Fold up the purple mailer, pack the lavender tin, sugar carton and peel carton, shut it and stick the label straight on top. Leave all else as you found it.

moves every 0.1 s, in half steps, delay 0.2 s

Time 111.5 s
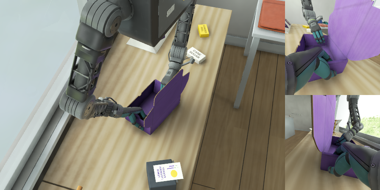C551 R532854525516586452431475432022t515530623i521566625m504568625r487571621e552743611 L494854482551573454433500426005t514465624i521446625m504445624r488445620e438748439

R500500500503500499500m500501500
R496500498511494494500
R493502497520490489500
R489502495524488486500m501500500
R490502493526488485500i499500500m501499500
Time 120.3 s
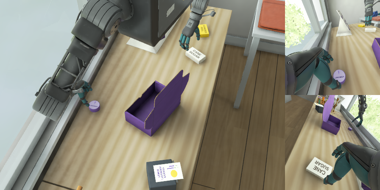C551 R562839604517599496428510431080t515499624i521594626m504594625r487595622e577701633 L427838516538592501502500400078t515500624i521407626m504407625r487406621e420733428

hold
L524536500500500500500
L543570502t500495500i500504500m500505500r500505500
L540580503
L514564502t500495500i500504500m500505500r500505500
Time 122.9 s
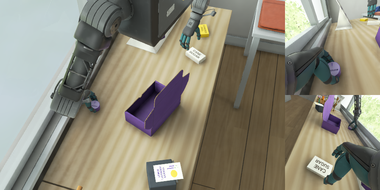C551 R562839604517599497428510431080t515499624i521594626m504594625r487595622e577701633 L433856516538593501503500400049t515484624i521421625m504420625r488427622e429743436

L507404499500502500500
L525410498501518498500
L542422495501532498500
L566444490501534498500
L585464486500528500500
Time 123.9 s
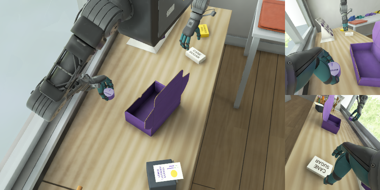C551 R562839604517599496428510431080t515499624i521594626m504594625r487595622e577701633 L460828511536593489471500404049t515484624i521421625m504420625r488427622e420730424

L621500480500524500500e532530506
L624500479500524500500e535530509
L619500479500524500500e550534505
L617504478498522499500e564536500
L610510479498522499500e572538501
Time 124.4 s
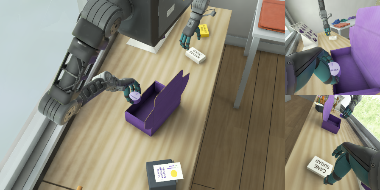C551 R562839604517599497428510431080t515499624i521594626m504594625r487595622e577700633 L491827505533593482451500413049t515484624i521421625m504420625r488427622e429737425

L595526483500518500500e569534507
L574538487500514500500e555528514
L543530491500508500500
hold
hold
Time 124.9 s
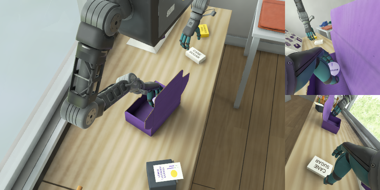C551 R562839604517598497428510431080t515499624i521594626m504594625r487595622e577701633 L514833500530593476438500421049t515484624i521421625m504420625r488427622e444745427

hold
hold
L500500500
L500506500
L499538497
L499570497
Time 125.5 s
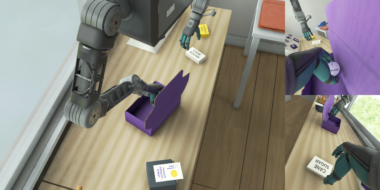C551 R562839604517599497428510431080t515499624i521594626m504594625r487595622e577701633 L515834500529593476438500422049t515484624i521421625m504420625r488427622e444745427

L496586498e506522544
L497582501e505522548
L497566501e505518542
L500546500t500484497i500510499m500507499
L500524500t500495500i500504500m500502500
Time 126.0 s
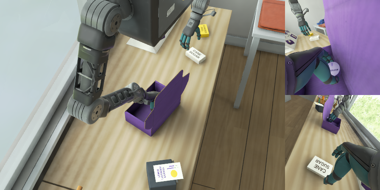C551 R562839604517599497428510431080t515499624i521594626m504594625r487595622e577701633 L515851500529593476438500422049t515484624i521421625m504420625r488427622e446750437

Lt500501500i500499500m500499500r500499500
L501500498t500503500i500497500m500497500r500496500
Lt500504500i500495500m500495500r500494500
Lt500507500i499493500m500493500r500487500
Lt500505500i499497500m500497500r500488500
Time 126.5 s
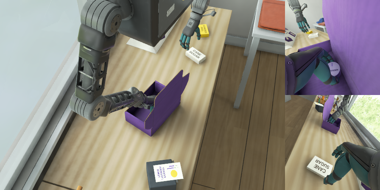C551 R562839604517599497428510431080t515499624i521594626m504594625r487595622e577701633 L515856500529593477438500422056t515488625i522417625m504417625r488424621e447751439

Lr500488500
Li500501500r500493500
Lm500501500
hold
Lr500501500
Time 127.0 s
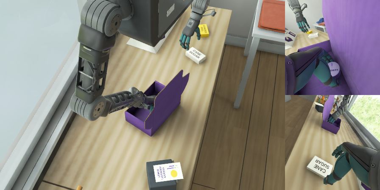C551 R562839604517599496428510431080t515499624i521594626m504594625r487595622e577701633 L515855500529593476438500422064t515493625i521414625m504414625r488409621e447751439

hold
Lr500503500
L499480502r500504500
L497442503
R511518485 L488414501
R532552464 L476406496e469468447
R537572455500502500500t500505500i500497500m500495500r500496500 L462414481506496505500t500512500i500487500m500488500r500488500e464456434
R523570473 L449426462519488511500t500513500m500487500e482436404
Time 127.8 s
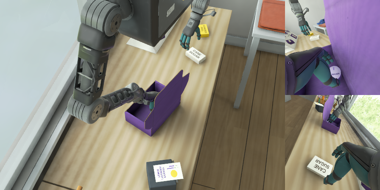C551 R564841603517599496428510431080t515499624i521594626m504594625r487595622e577705630 L513843500529593477438500422064t515493625i521414625m504414625r488413621e443746430

R505554494i500497500m500495500r500496500 L437442441531482518500r500490500e509414377
R499538502t500504500i500497500m500495500r500496500 L424458425540478524500e522396372
R500524500t500504500i500497500r500496500 L415470411539478526500i500499500e505392395
R500514500t500504500i500496500r500496500 L410478407534482522500e465398432
R499508502 L409482414524488515500e425412471
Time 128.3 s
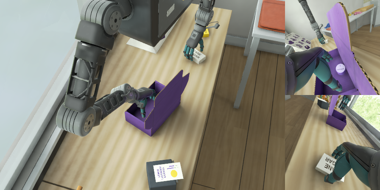C551 R568855598517599496428509431068t515505624i521590626m504587625r487589622e577717623 L498828488518598501448510415090t515506625i521401626m504401625r488400622e443725403

Rt500502500i500499500m500499500 L411484421
Rt500508500i500497500m500497500 L415484425503498503500
Rt500502500i500499500m500499500 L414484422
Rt500499500i500496500m500494500r500494500 L419484422
Ri500489500r500489500 L445488447
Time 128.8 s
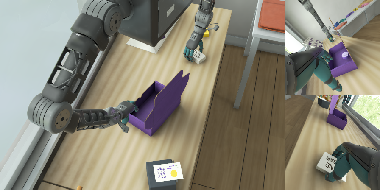C551 R568857598517599496428510431059t515511625i521585626m504584625r487586622e576718622 L476823468508598515453517413090t515506625i521401626m504401625r488400622e423705401

Rm500495500r500494500
Ri500495500m500495500r500495500
Rt500505500m500499500r500495500
Rt501515499i500495499m500498499
Rt501523498i500490498m500497499r500497499
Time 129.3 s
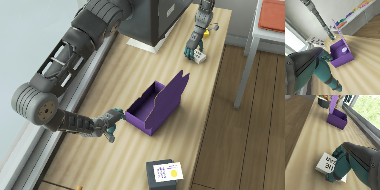C551 R568857598517599496428510431055t515508624i521577626m504577626r487577622e576718622 L467821459508598515453517413090t515506625i521401626m504401625r488400622e420699401

Rt501524497i500489498m500495499r500496499
Rt500524497i500486498m500493499
hold
Rr501496499
Rt500524496
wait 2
R500466500
R499432497
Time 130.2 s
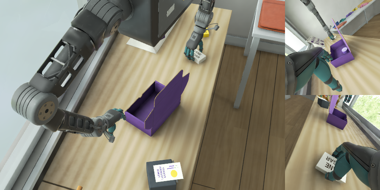C551 R568857598517599496428510431051t516511625i521577626m504577625r488576622e576718622 L467821459508599515453517413090t515506625i521401626m504401625r488400622e420699401

R494414489
R483418470
R465430447499496502500
R455440434500494500500
R444456416500494500500
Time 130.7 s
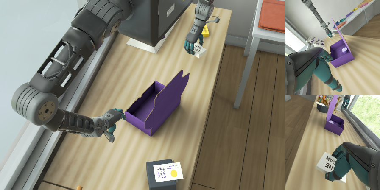C551 R563837591517599497429510430051t516511625i521577626m504577625r488576622e579701630 L467821460508599515453517413090t515506625i521401626m504401625r488400622e420699401

R438468404498494499500
R430476396497494501500
R428478398499494502500 L498500499
R431480395500494500500
R432484393500494500500
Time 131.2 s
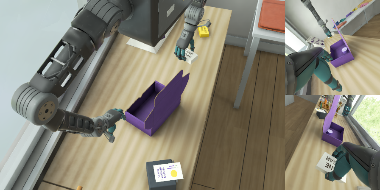C551 R548830569517599498432510427051t516511625i521577626m504577625r488576622e577704631 L467821460508599515453517413090t515506625i521401626m504401625r488400622e420699401

R432488393500494500500
R433492391498494499500t499523496
R433494391498494499500e466582463
R432498393499494502500e460584456
R435502396499492502500e460584447
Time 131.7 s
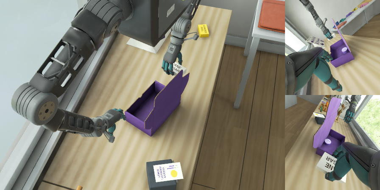C551 R531828542517598498436510423051t515511624i521577626m504577625r488576622e571721624 L466821459508599515453517413090t515506625i521401626m504401625r488400622e420699401

R438510402500494500500e457580439
R446524415500494500500e456572437
R457536430
R474528460
R490512487
